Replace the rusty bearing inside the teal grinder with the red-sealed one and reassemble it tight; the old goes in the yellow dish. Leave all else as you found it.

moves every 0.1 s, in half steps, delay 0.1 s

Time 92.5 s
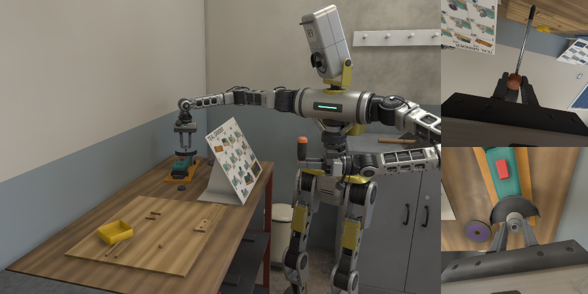C516 R452621681499600500400499503029e524561701 L561594530401500515485501401026e684577506

R595504457500444500500e566510541
R602524454500434500500e565510536
R587550459498446499500
R559582472499472497500
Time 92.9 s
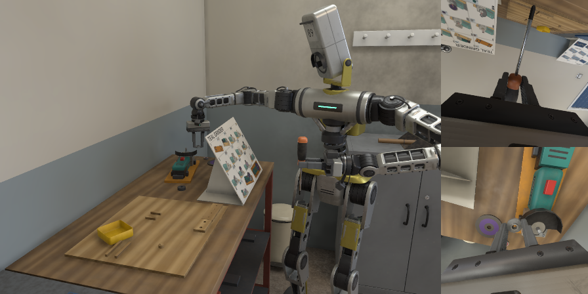C516 R472623672498600500407498462029e537563709 L561594530401500515485501401026e684576506

R532600485e500506500
R511596495e486508493
R503576499e484506492
R502552501e486502493
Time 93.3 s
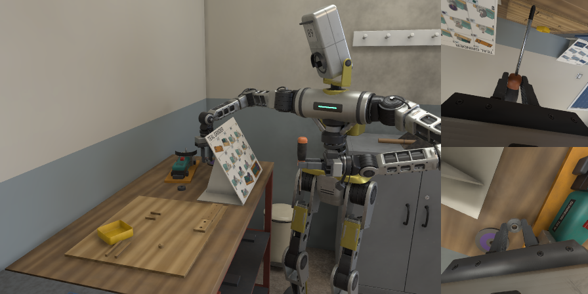C516 R478643670499600500410500456029e535564708 L561594530401500515485501401026e684577506

R500530500e493506496
R500512500e498502499
hold
hold
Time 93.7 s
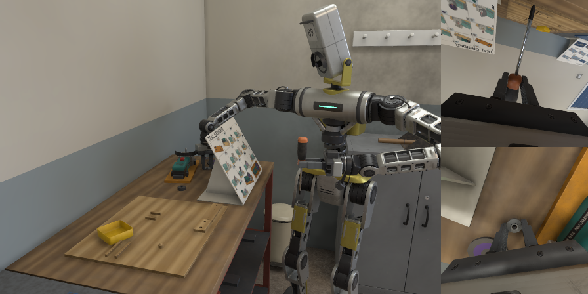C516 R478648670499600500410499456029e533564707 L562594530401500515485501401026e684577506

hold
R500500500
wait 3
R500500500500500500517
hold
